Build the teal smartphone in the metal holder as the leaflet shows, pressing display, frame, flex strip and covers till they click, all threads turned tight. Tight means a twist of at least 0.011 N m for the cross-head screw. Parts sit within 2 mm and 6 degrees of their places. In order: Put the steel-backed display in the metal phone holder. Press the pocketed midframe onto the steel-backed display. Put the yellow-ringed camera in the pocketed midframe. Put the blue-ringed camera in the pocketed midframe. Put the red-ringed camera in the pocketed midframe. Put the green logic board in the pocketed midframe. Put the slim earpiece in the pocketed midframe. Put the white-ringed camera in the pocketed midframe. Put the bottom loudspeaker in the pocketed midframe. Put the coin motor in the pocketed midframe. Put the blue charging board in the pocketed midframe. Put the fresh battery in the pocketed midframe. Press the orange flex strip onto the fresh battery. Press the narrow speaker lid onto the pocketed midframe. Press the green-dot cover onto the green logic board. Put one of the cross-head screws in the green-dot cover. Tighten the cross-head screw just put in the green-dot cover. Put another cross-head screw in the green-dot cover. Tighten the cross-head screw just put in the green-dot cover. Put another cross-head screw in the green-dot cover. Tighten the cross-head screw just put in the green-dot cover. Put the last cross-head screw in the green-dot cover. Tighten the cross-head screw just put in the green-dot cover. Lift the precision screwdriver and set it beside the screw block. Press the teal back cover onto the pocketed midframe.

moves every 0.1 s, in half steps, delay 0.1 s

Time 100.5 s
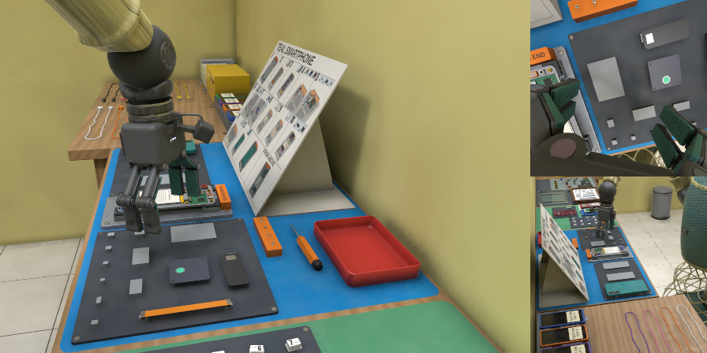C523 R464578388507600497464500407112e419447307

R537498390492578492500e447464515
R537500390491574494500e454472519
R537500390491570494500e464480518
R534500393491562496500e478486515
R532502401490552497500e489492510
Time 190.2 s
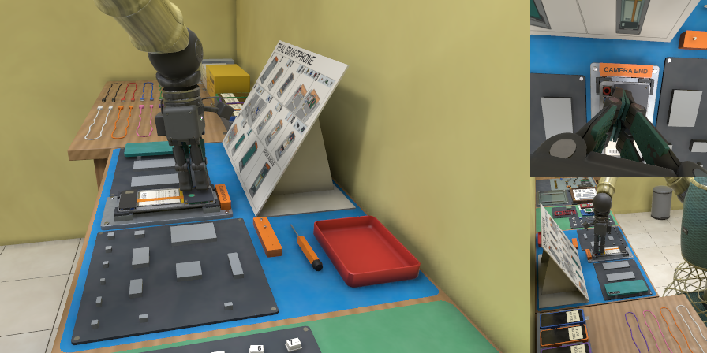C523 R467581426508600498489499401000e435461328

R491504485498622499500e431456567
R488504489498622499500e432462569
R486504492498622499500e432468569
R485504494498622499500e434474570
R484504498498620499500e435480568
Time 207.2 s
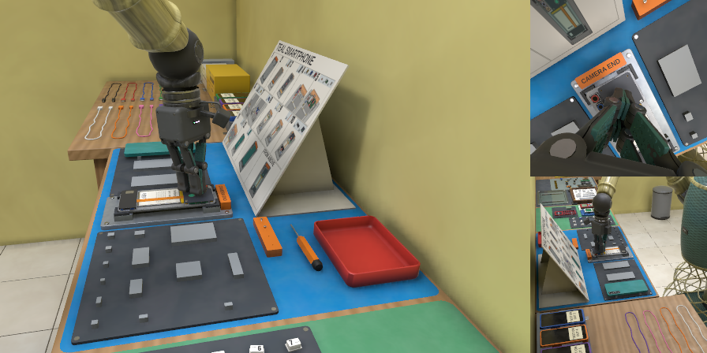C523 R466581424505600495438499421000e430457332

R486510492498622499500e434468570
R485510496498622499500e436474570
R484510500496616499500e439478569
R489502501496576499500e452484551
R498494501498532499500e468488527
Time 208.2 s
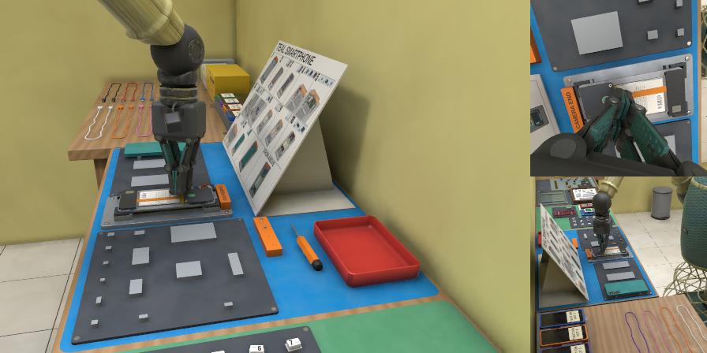C523 R462580422497600491403499522000e409447352

R500492500
R502484499500498500513
R516478488500488500500
R534478474500474500500
R559486455500450500500
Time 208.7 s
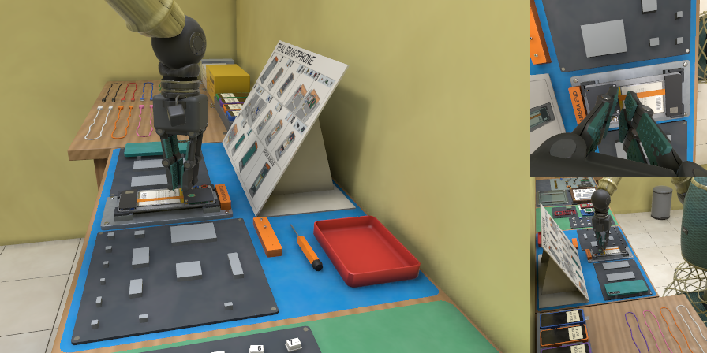C523 R464577420498600491401499516013e409446349

R575494443499426498500e562520421
R581500442499412498500e571530411
R580502448499408498500e568536412
R579500457499406498500e565542416
R582500463499408498500e564548420
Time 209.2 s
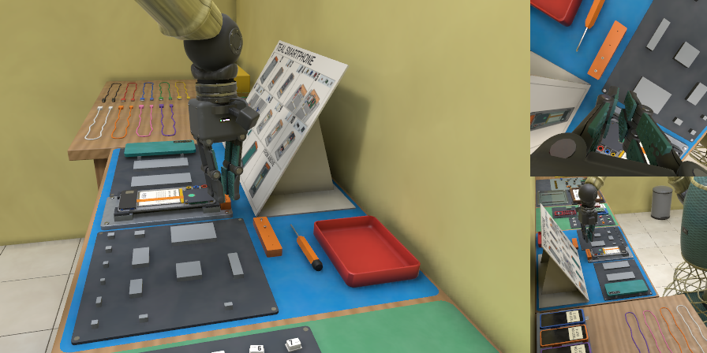C523 R485575407505600492417500445013e425452329

R588504463498414499500e563554425
R588508465498422499500e558556435
R566518476501444498500
R537526485501468498500
R514520495501486498500
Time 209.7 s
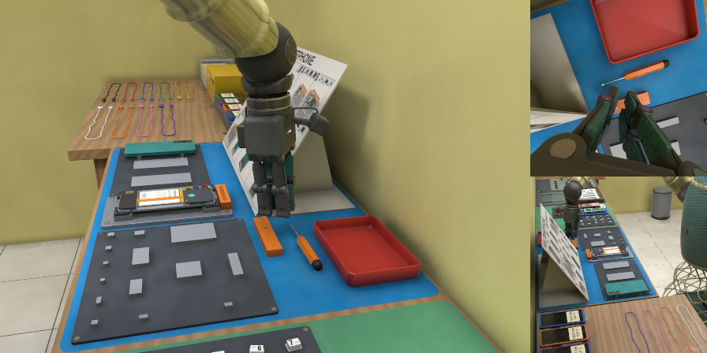C523 R506578398509600497469500405013e441466310

hold
hold
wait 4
R499498502
hold
R499500502
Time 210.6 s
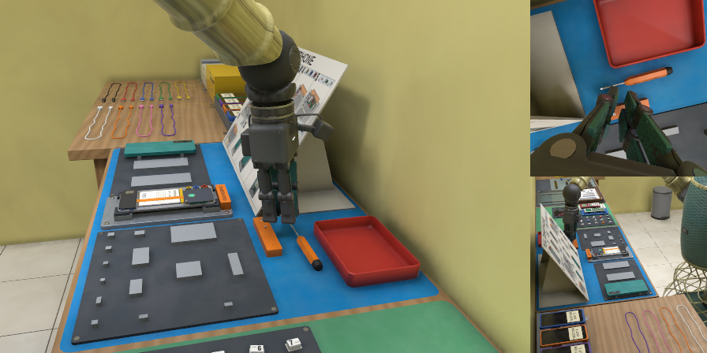C523 R507580398510599498473501404013e443468309

hold
hold
R496512501
R491522502498500499500
R493524502
R496518501
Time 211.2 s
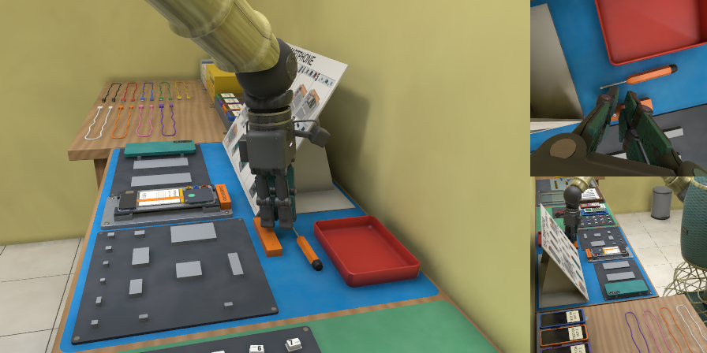C523 R505583399510599497473500404013e443468311

R499510498
hold
R500502500
R500502500500500500494
hold
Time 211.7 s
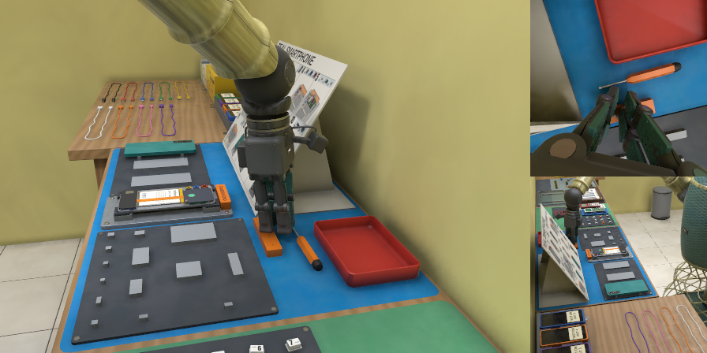C523 R505585398510599497473500404013e443469312

hold
R499500502500500500497
Re503506495
hold
hold
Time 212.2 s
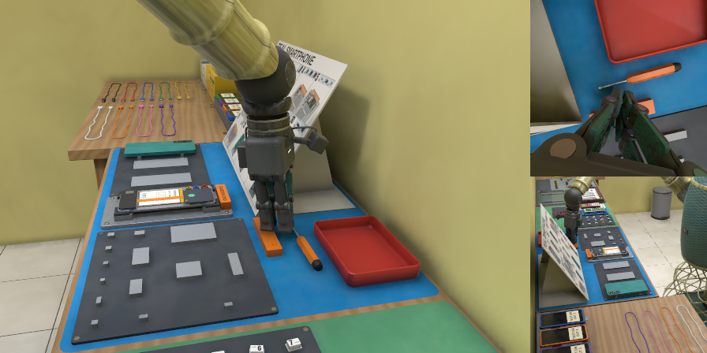C523 R505585398510599497473500404003e444469311

hold
R499490502
R498478501500496500500
R491462504500478500500
R480454505500454500500
R467464508502430501500e503508447
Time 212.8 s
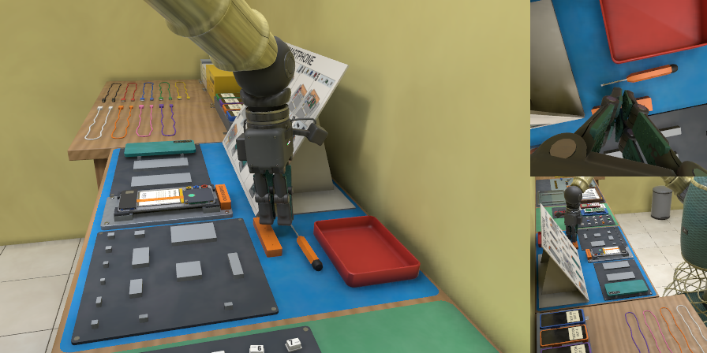C523 R504580399510599497480499402003e443468309

R456482511500412500500e514522439
R455496513500406500500e518530445
R457498516500404500500e521536452
R457500514500404500500e524540457
R462500513500404500500e524542463
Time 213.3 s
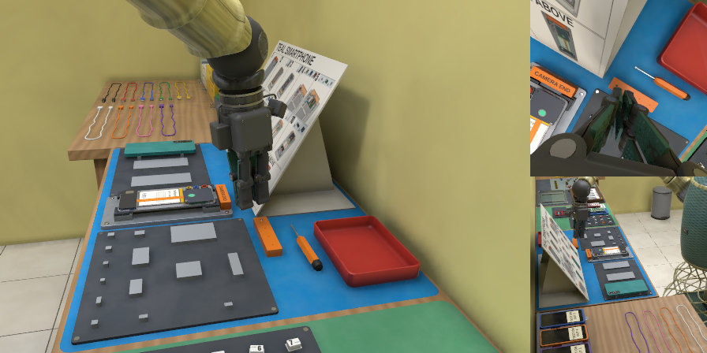C523 R494575402509599506556500417003e446473295

R463502515499406502500e526544472
R464502520500406500500e525546482
R465500524500404500500e525544490
R467500524500404500500e527544501
R470500529500404500500e526542511
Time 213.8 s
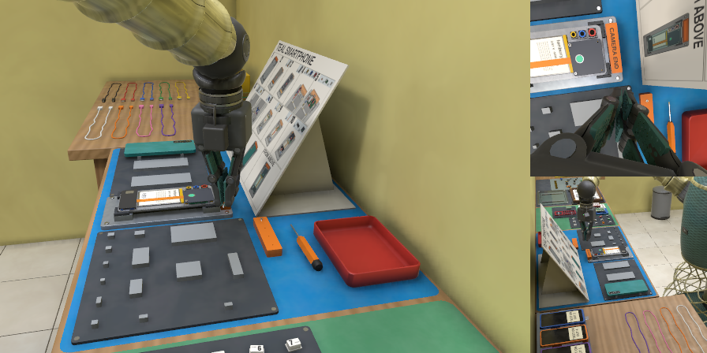C523 R483575406501599510600500493003e452485289

R471502534500404500500e526540521
R470502538500404500500e525538531
R469504540500406500500e523536537
R471512540500420500500e522534543
R476520537500440500500e519530540
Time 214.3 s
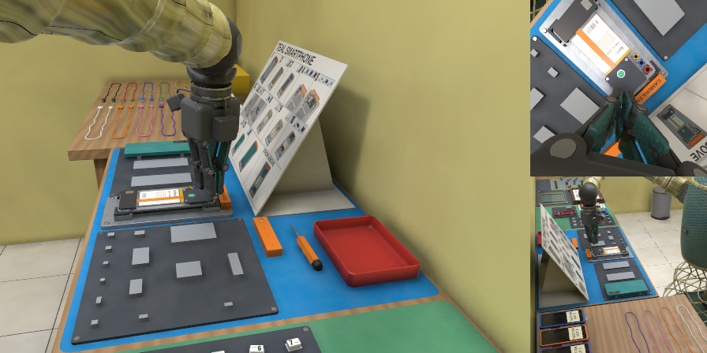C523 R475575415493599507567500574003e459495295

R484520523500466500500e510518525
R494514507
R498506499
hold
hold
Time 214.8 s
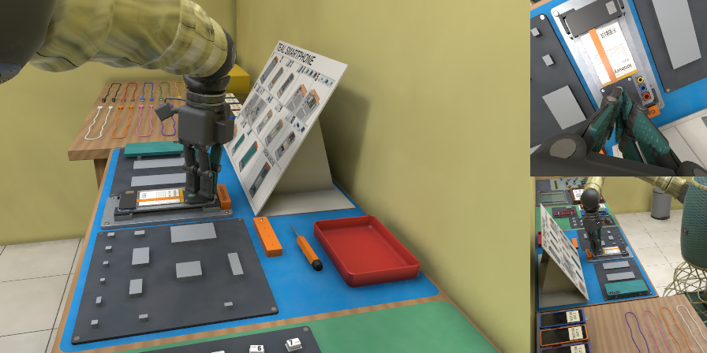C523 R472579420491599504543500590003e461500301

hold
R500500500
hold
R500504500
R500504500
R500504500
R499506502
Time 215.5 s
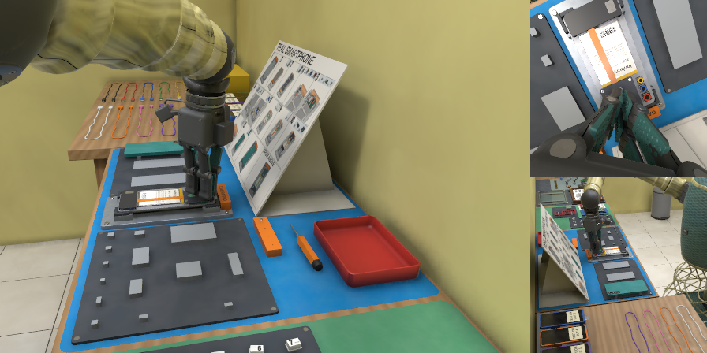C523 R472580420491599504544500590003e461500301

hold
hold
R499500502500498500506
hold
hold
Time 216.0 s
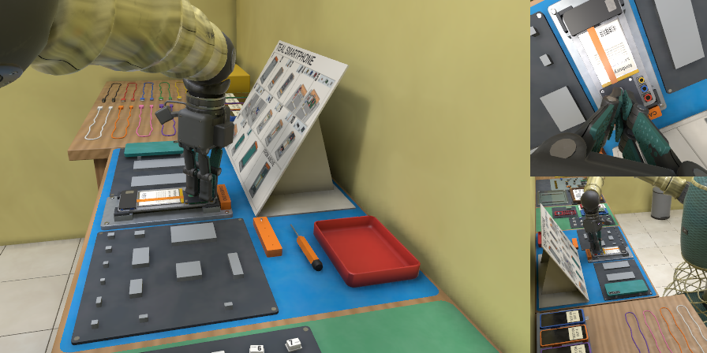C523 R472581420491600504543500590004e461500301

hold
hold
R500494500500502500500
R502488499498502499494
R502490499499500498488
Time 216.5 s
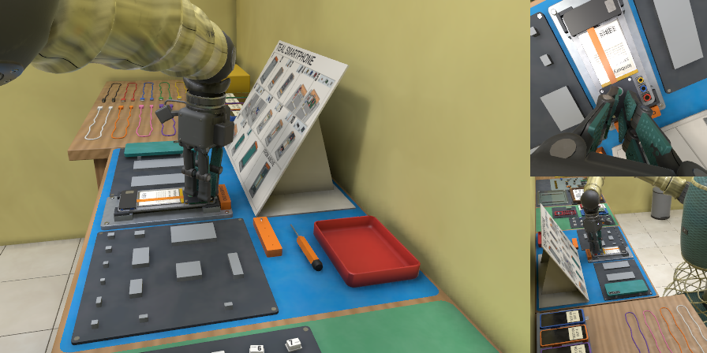C523 R472580421491600504544500590012e461500301

hold
hold
hold
R500508500
R499514502500508500500
R503512505500544500500e499494504
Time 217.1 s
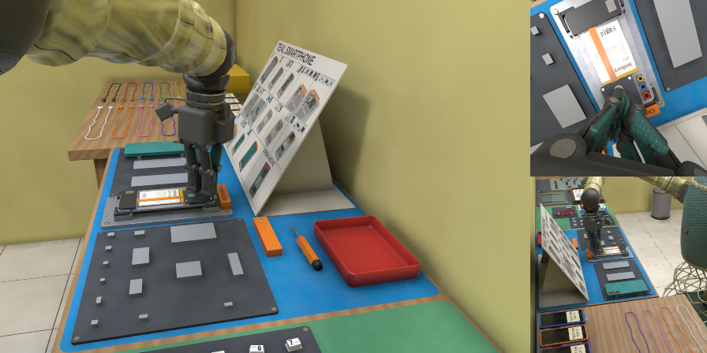C523 R472580420492600503544500590000e461499301

R508508510500582500500e490476508
R512508511499602502500e484464514
R512508509499606502500e479458515
R513506505500608500500e477454517
R514506502500610500500e474450520
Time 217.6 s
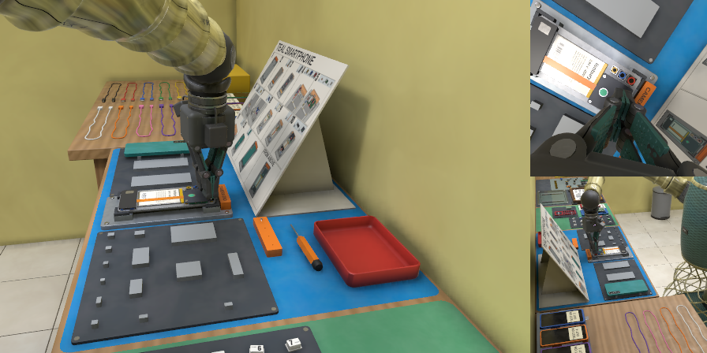C523 R475581422496600507592501539000e458491304

R515506500500610500500e471446525
R513506497500610500500e465444530
R512506495500608500500e462444536
R511506490500608500500e459444539
R507506489498610499500e457444545
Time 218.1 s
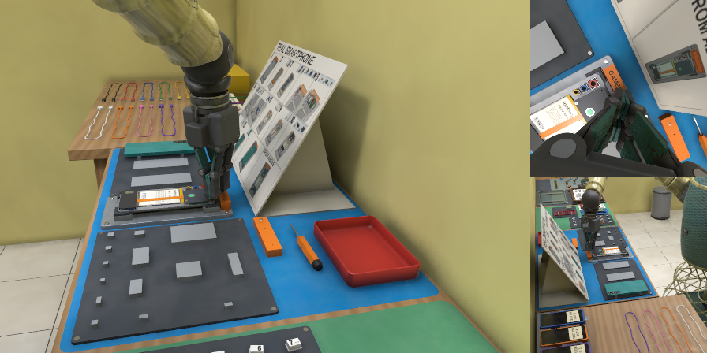C523 R479581422504600507582500443000e449477311

R505506487498612499500e454444550
R504506486500614500500e449444555
R500504484500616500500e446446558
R496504484498618499500e444448564
R491504485498620499500e441454569
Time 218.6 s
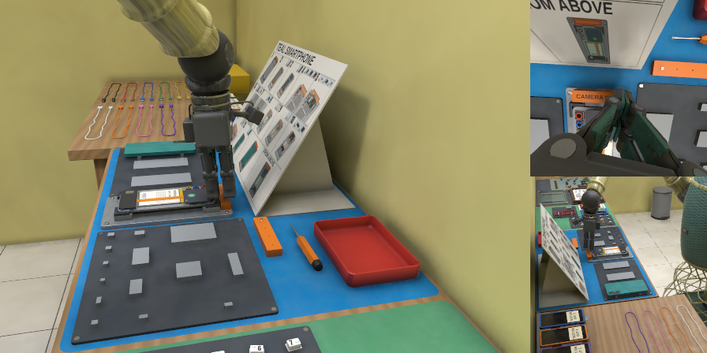C523 R481581418507600499491500400000e436462323

R487504486499620498500e441458569
R484504490498620499500e440466571
R484504492498620499500e442470572
R483504495498620499500e442476572
R482504499500616500500e445482570
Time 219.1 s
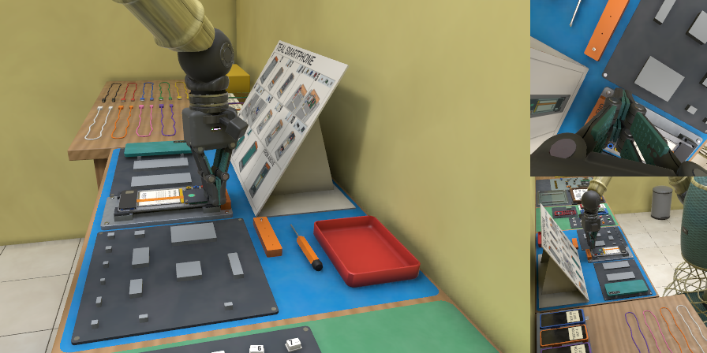C523 R478581414502600492406499465000e421452340

R487498501500580500500e459488545
R493492502498532499500e481492518
R500490500e493496504
R500494500
R499498502500500500500
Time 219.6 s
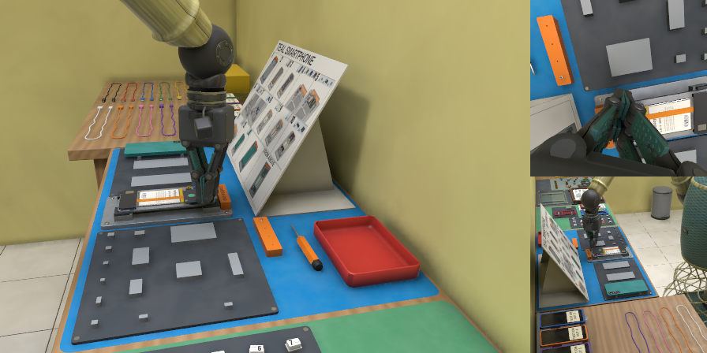C523 R475580414498600491403500522000e413448350

R499500502
R500500500500498500500
R504500499500460500500
R513500499500412500500e542512449
R516502500500388500500e557520432
